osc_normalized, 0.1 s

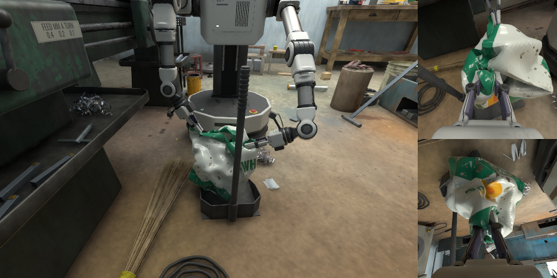R 511 -123 300, 4 54 -84, -95 29 14, 1. L 592 96 285, -9 -91 -41, -95 20 -23, 23. Camera 1303 -1 733, -85 -8 -52, -10 100 0

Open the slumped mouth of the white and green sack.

[0.000, 0.000, 0.000, 0.000, 0.000, 0.000, 1.00, 0.000, 0.000, 0.000, 0.000, 0.000, 0.000, 0.71]
